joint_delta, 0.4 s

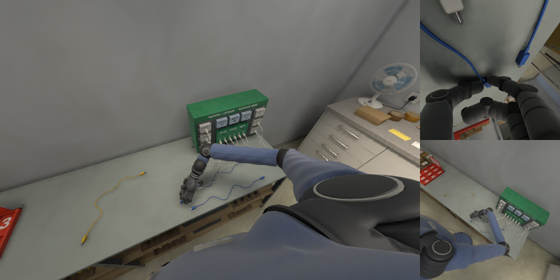R joints 34 39 -65 103 -67 -4 -38, 492 -7 26, -30 61 -74, -93 -1 36, 0, tips 0 -24 170, 15 4 173, -15 -25 119. Torso joints 931. Base. Head -24 47. Camera 129 -39 926, 62 -27 -73, -40 -92 0

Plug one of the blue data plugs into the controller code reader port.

Rt500512494i500484490m500500500 B500500500
